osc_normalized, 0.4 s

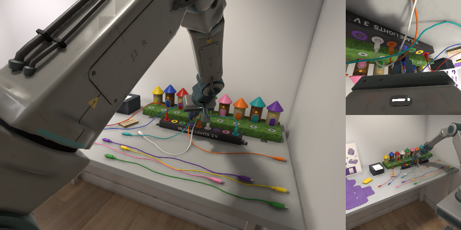R 724 -122 927, 59 27 -76, -41 91 0, 10. Base. Camera -2 -196 1228, 90 19 -38, 22 -98 3

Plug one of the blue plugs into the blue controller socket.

[0.000, -0.001, -0.003, 0.000, 0.000, 0.000, 1.00, 0.000, 0.000, 0.000]
